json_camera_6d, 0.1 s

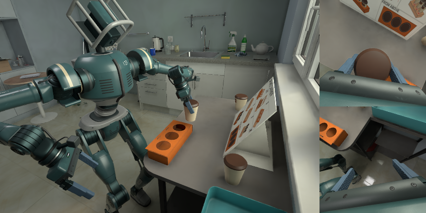R -212 222 544, 60 65 46, 22 41 -88, 110. L 175 4 946, 45 83 32, -21 45 -87, 82. Base. Camera 589, -5 -90 -44
{"right": {"position": [-0.212, 0.222, 0.544], "rotation": [0.768, -0.633, -0.103, 0.223, 0.414, -0.883], "gripper": 0.110}, "left": {"position": [0.175, 0.004, 0.946], "rotation": [0.867, -0.329, -0.375, -0.205, 0.451, -0.869], "gripper": 0.082}, "base": [0.000, 0.000, 0.000]}

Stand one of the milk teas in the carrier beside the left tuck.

{"right": {"position": [-0.212, 0.221, 0.544], "rotation": [0.768, -0.633, -0.101, 0.224, 0.412, -0.883], "gripper": 0.110}, "left": {"position": [0.155, 0.009, 0.939], "rotation": [0.887, -0.398, -0.233, -0.033, 0.450, -0.892], "gripper": 0.078}, "base": [0.000, 0.000, 0.000]}
